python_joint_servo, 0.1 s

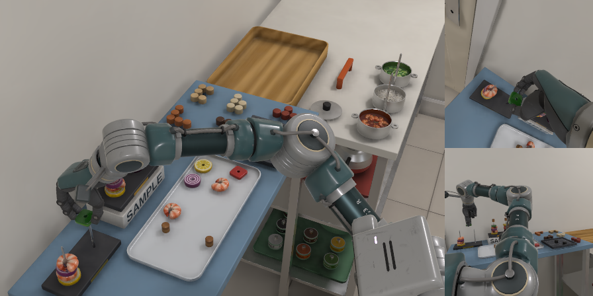R joints 121 16 -98 68 91 -74 45, 656 25 149, 1 0 -100, 99 15 1, 29, tips 15 24 124, 24 67 125, 7 68 125, -10 42 57, -22 41 52. Torso joints 456. Base. Camera 27 513 957, 42 -64 -65, -83 -55 0
arm.servo_j([2.106, 0.284, -1.715, 1.194, 1.587, -1.296, 0.783])
arm.gripper.move(0.029)
arm.move_thumb(0.015, 0.024, 0.124)
arm.move_index(0.024, 0.067, 0.125)
arm.move_middle(0.007, 0.068, 0.125)
arm.move_ring(-0.010, 0.042, 0.057)
arm.move_little(-0.022, 0.041, 0.052)
torso.move(0.456)
base.move(0.000, 0.000, 0.000)

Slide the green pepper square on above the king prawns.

arm.servo_j([2.095, 0.176, -1.707, 1.087, 1.586, -1.298, 0.786])
arm.gripper.move(0.014)
arm.move_thumb(0.016, 0.032, 0.123)
arm.move_index(0.024, 0.062, 0.125)
arm.move_middle(0.006, 0.065, 0.124)
arm.move_ring(-0.010, 0.041, 0.058)
arm.move_little(-0.021, 0.041, 0.052)
